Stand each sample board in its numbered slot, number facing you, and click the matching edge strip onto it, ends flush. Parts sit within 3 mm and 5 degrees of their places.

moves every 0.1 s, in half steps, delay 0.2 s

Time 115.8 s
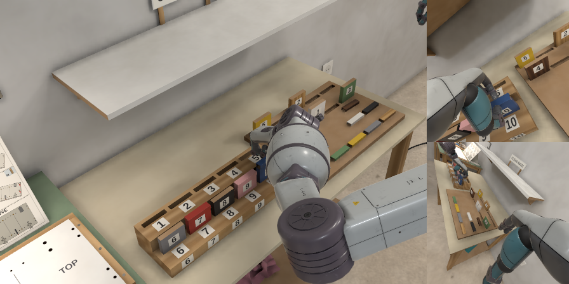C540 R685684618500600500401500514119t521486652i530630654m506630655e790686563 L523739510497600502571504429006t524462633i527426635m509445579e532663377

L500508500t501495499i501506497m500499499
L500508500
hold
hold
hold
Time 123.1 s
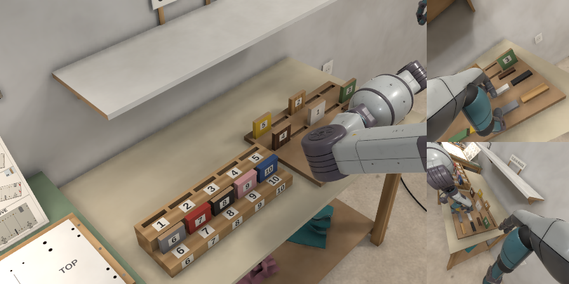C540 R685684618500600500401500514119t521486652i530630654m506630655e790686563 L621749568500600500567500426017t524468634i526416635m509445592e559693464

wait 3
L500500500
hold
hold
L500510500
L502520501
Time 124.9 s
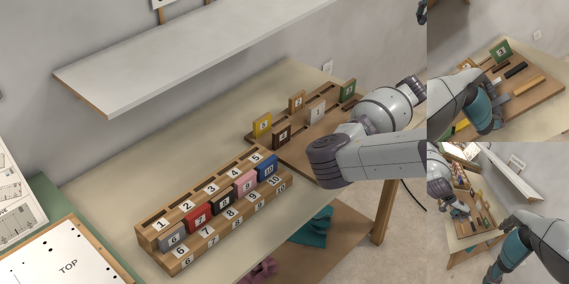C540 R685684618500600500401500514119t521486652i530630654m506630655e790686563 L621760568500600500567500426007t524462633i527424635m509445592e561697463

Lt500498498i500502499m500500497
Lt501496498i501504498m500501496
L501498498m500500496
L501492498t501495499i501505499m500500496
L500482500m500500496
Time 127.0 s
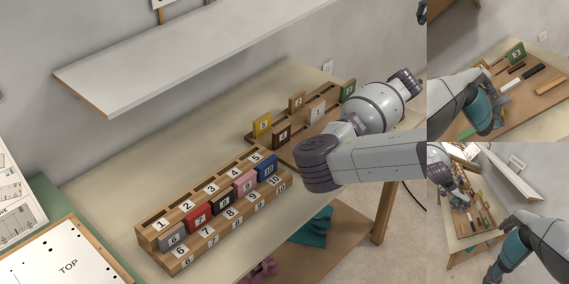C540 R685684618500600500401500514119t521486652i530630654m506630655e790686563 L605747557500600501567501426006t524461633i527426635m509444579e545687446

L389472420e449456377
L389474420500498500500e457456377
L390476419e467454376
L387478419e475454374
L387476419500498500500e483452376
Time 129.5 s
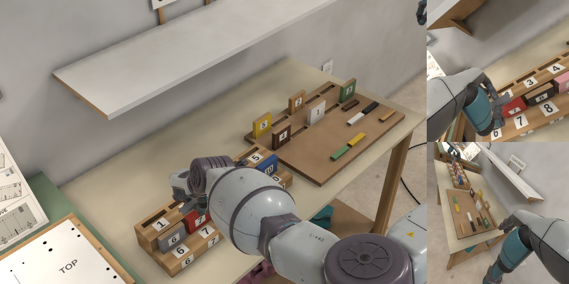C540 R685684618500600500401500514119t521486652i530630654m506630655e790686563 L463730454497600503571504430006t525462633i527426635m509444579e544646342

L468526479
L486528492
L497528498
hold
L500506500
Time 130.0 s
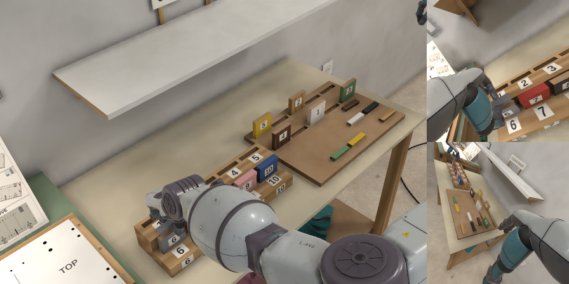C540 R685684618500600500401500514119t521486652i530630654m506630655e790686563 L453736447497600503571504430006t525462633i527426635m509444579e543649344

hold
hold
hold
L500506500498504499500
L498510499497506498500
L497514501
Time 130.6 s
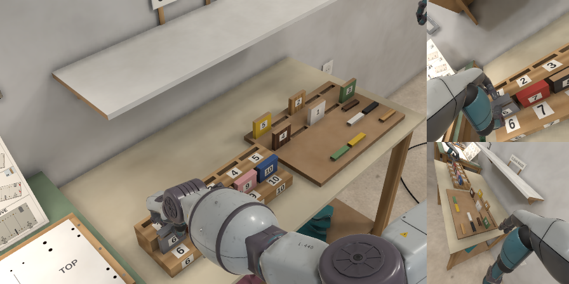C540 R685684618500600500401500514119t521486652i530630654m506630655e790686563 L453738447497600503571504430006t525462633i527426635m509444579e543649344

L497512501
L500510500
L501508498
L500510500
L500510500
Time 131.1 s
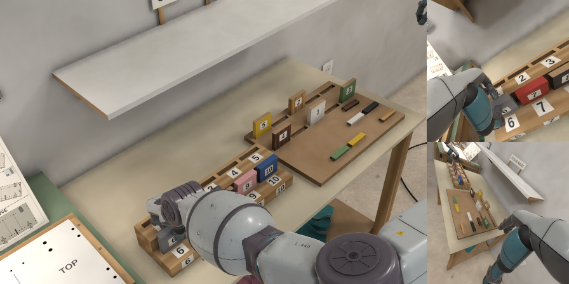C540 R685684618500600500401500514119t521486652i530630654m506630655e790686563 L453741447497600501570503428006t525462633i527426635m509444579e542650346

hold
hold
hold
L500502500t500492497i501508496m500500501
Lt501485494i503514492m500500502
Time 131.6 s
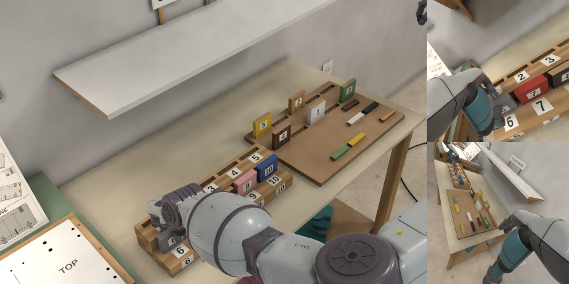C540 R685684618500600500401500514119t521486652i530630654m506630655e790686563 L453742447497600501570503428006t525462633i527426635m509444579e542650346

L500504500t502477489i504521487
L500508500t503476489i504522486m500500499
L500514500499500497500i503523486
L501522498
L501530498t503477489
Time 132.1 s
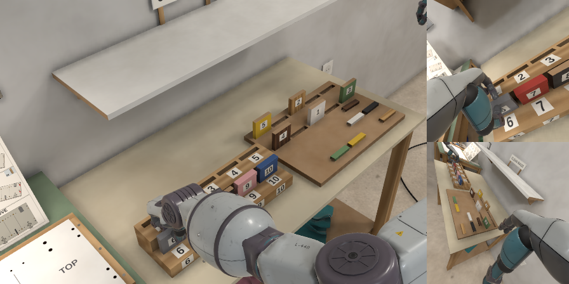C540 R685684618500600500401500514119t521486652i530630654m506630655e790686563 L453742447498600502570503428005t524460633i527426635m509444579e542651346

L502538497498500499500
L502538497e494504510
Li504522489
L499520497
L499508497
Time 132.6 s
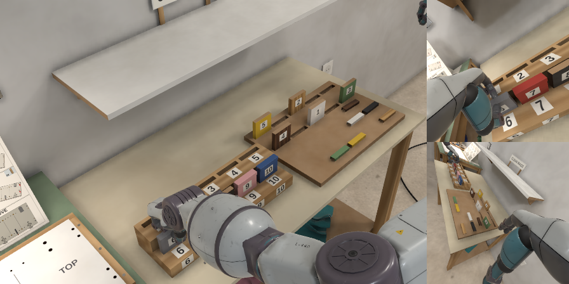C540 R686684618500600500401500514119t521486652i530630654m506630655e790686563 L453744447497600502570503429003t524459630i527427633m509445579e541651347

L499498497
L501490498
L500488500
L500486500t504477488i505523486
hold
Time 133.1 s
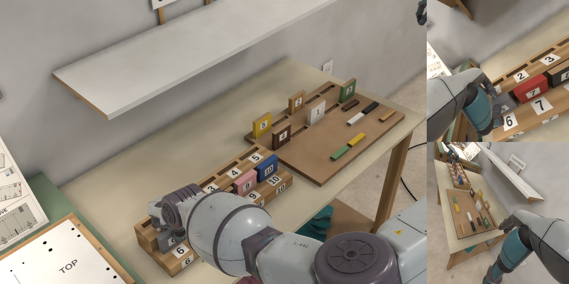C540 R685684618500600500401500514119t521486652i530630654m506630655e790686563 L453742447498600501570502428004t524459632i527427635m509445579e542650346

L500496500
hold
hold
hold
L500504500
L500506500
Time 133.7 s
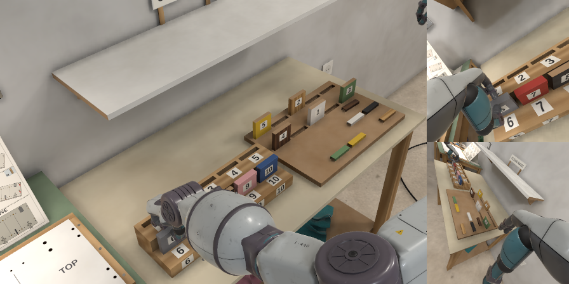C540 R685684618500600500401500514119t521486652i530630654m506630655e790686563 L453741447498600501570502428004t524459632i527427635m509445579e542650346

L500512500
L500512500t503482492i504518491
L500510500t501494497i501507497
Lt500501500i500501500
Li500499500
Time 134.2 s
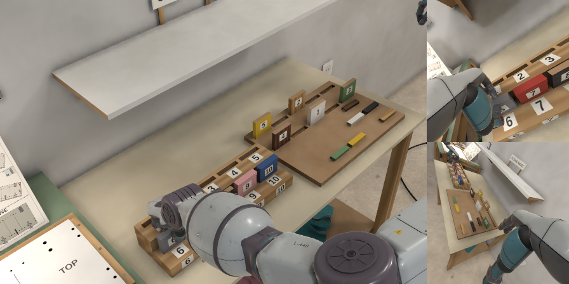C540 R685684618500600500401500514119t521486652i530630654m506630655e790686563 L453743447498600501570502428004t524460632i527427635m509445579e542650346

hold
Lt500500499i500499500
Lt500502500i499498500
Lt500507502i499492499m500501504
L500500500t501509501i499490499m500501508
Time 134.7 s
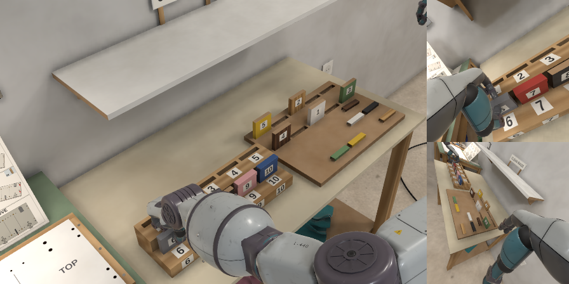C540 R685684618500600500401500514119t521486652i530630654m506630655e790686563 L453743447498600501570502428008t524463632i526424635m509445579e542650347

Lt500505500i499494500m500502509
Lt501500500m500500508
Lt500497500m500500506
Li500501500
hold
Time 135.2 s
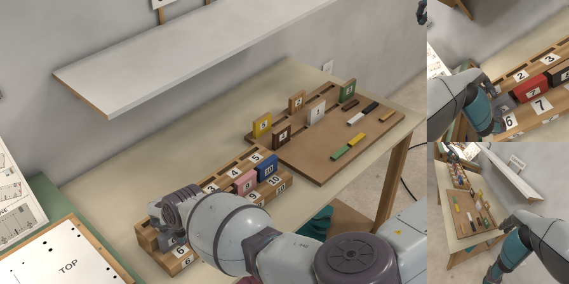C540 R685684618500600500401500514119t521486652i530630654m506630655e790686563 L453743447498600501570502428018t524469633i525416635m509446591e542650346

hold
L500482500
L502466501
L509462508
L522474518
L542482539
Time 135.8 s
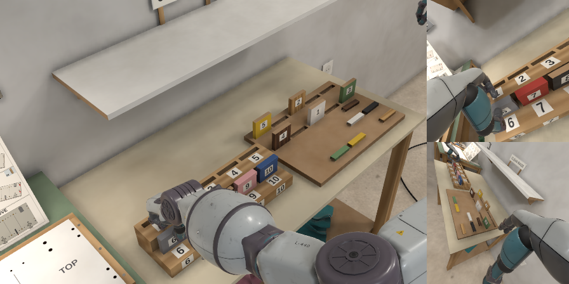C540 R685684618500600500401500514119t521486652i530630654m506630655e790686563 L453738447498600501570502428016t524468633i526416635m509446592e542649345

L562488556
L585492576e495496509
L599494589e490498517
L608496596
L610500597
